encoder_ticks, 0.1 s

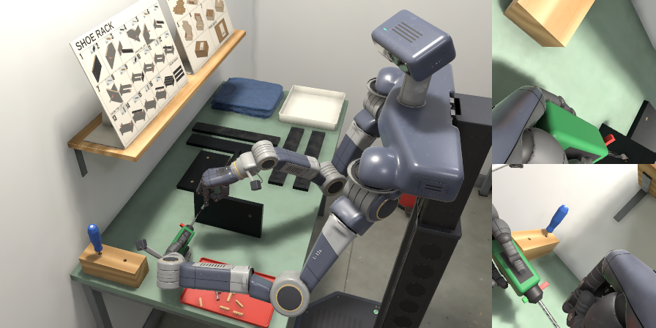R joints -33 33 -8 89 -10 -66 16, 544 124 184, 31 15 -94, 85 40 34, 0, tips 21 44 80, 18 46 124, 6 44 75, -10 40 66, -22 39 60. L joints 48 50 -54 51 91 -77 55, 586 226 107, -1 -99 -11, -51 -9 86, 35, tips 16 -23 124, 21 -73 125, 5 -74 125, -13 -67 122, -28 -69 109. Torso joints 609. Base. Camera 130 1003 1093, 24 -75 -62, -95 -31 0
1676,2424,1957,3060,1929,1294,2231,0,21,44,80,18,46,124,6,44,75,-10,40,66,-22,39,60,2594,2612,1433,2624,3084,1167,2676,35,16,-23,124,21,-73,125,5,-74,125,-13,-67,122,-28,-69,109,609,0,0,2048

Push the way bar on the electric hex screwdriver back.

1733,2395,1977,3143,1989,1249,2151,0,21,45,81,17,48,124,6,44,74,-10,40,66,-23,38,59,2611,2574,1454,2650,3087,1205,2586,20,22,-69,102,20,-42,113,5,-55,118,-13,-67,122,-28,-69,109,609,0,0,2048
